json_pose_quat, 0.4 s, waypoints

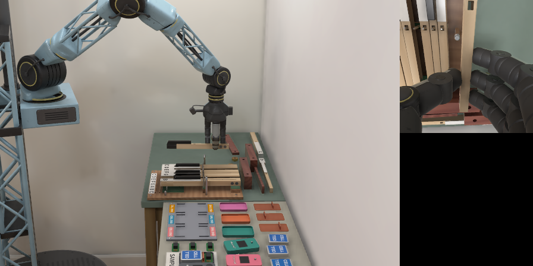R 687 -193 131, 2 7 -100, 32 94 7, 5, tips 0 -16 175, 30 13 178, 0 13 178, -30 13 178. Camera 5 -2009 833, 30 90 -32, 95 -32 0
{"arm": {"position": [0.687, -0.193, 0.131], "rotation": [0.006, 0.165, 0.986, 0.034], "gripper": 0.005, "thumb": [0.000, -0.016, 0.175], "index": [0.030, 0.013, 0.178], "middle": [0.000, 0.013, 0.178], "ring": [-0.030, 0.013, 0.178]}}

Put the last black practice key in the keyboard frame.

{"arm": {"position": [0.695, -0.271, 0.107], "rotation": [0.006, 0.149, 0.988, 0.047], "gripper": 0.000, "thumb": [0.000, 0.012, 0.160], "index": [0.030, -0.002, 0.171], "middle": [0.000, -0.003, 0.172], "ring": [-0.030, -0.002, 0.171]}}
